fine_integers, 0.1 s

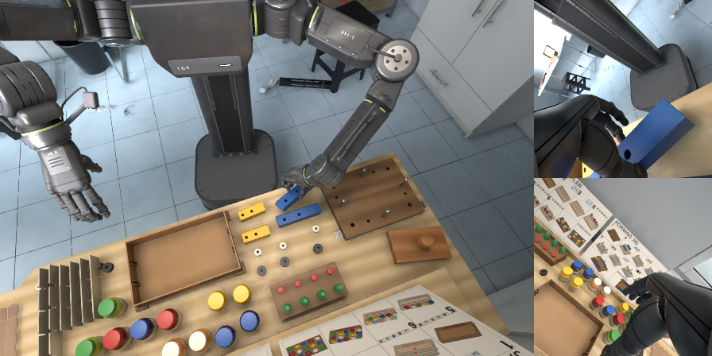R 521 -180 362, 0 0 -100, 96 26 0, 81, tips 13 -10 103, 18 89 104, 3 90 105, -11 90 102, -24 88 86. L 403 225 22, 27 -13 -96, 79 60 14, 42, tips 12 -2 104, 20 -68 105, 5 -46 106, -9 -36 47, -18 -35 43. Base. Camera 759 122 845, -44 3 -90, 8 100 -1
52137,-17968,36192,-19062,-24934,34,8060,1253,-1045,10326,1774,8906,10424,332,8966,10526,-1053,8997,10215,-2360,8790,8572,40347,22485,2220,12851,25345,135,4250,1215,-191,10440,1961,-6766,10496,504,-4637,10600,-864,-3577,4685,-1843,-3549,4269,0,0,0

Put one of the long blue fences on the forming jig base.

52142,-17971,36185,-19063,-24931,31,8060,1252,-1034,10329,1776,8898,10428,330,8961,10529,-1056,8989,10218,-2362,8785,8576,39983,24467,4130,8619,27126,827,2596,1216,-1593,10440,1966,-6459,10496,420,-3490,10050,-871,-3569,4673,-1794,-3506,4273,7,1,1
